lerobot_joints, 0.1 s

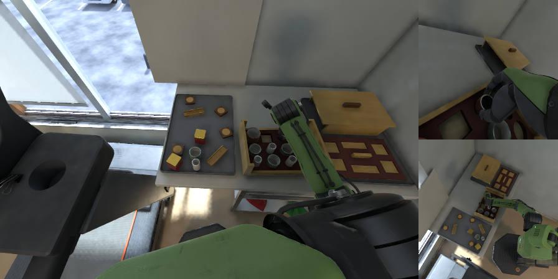R joints 6 36 108 -105 75, 436 -430 61, -1 0 -100, 24 -97 0, 31, tips 15 23 124, 24 69 125, 6 70 125, -11 43 56. Torso joints 708. Base. Camera 117 -18 650, 52 -14 -84, -26 -97 0
{"j1.pos": 5.6, "j2.pos": 35.7, "j3.pos": 108.4, "j4.pos": -105.0, "j5.pos": 74.9, "grip.pos": 33, "thumb_x.pos": 14.7, "thumb_y.pos": 23.4, "thumb_z.pos": 124.4, "index_x.pos": 23.5, "index_y.pos": 69.4, "index_z.pos": 125.0, "middle_x.pos": 6.3, "middle_y.pos": 69.8, "middle_z.pos": 125.2, "ring_x.pos": -10.7, "ring_y.pos": 43.0, "ring_z.pos": 55.5, "t1.pos": 707.9, "forward.pos": 0.0, "left.pos": 0.0, "turn_left.pos": 0.0}

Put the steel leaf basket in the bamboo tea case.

{"j1.pos": 5.0, "j2.pos": 35.5, "j3.pos": 107.9, "j4.pos": -103.7, "j5.pos": 74.0, "grip.pos": 17, "thumb_x.pos": 16.0, "thumb_y.pos": 37.1, "thumb_z.pos": 121.6, "index_x.pos": 22.6, "index_y.pos": 62.7, "index_z.pos": 123.4, "middle_x.pos": 6.3, "middle_y.pos": 63.2, "middle_z.pos": 123.4, "ring_x.pos": -10.8, "ring_y.pos": 43.0, "ring_z.pos": 55.4, "t1.pos": 707.9, "forward.pos": 0.0, "left.pos": 0.0, "turn_left.pos": 0.0}
